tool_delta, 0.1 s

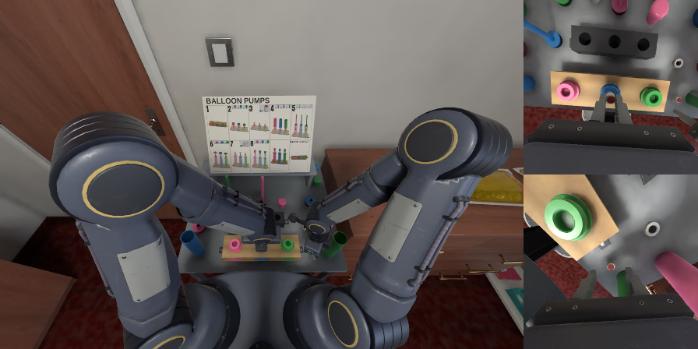R 193 692 213, 15 99 -8, 49 0 87, 53. L -2 634 224, 0 98 17, 100 0 0, 16. Base. Camera 744, 0 78 63, 100 0 0

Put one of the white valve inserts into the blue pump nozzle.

R501500504500500500500 L499500502500500500484 B500500500
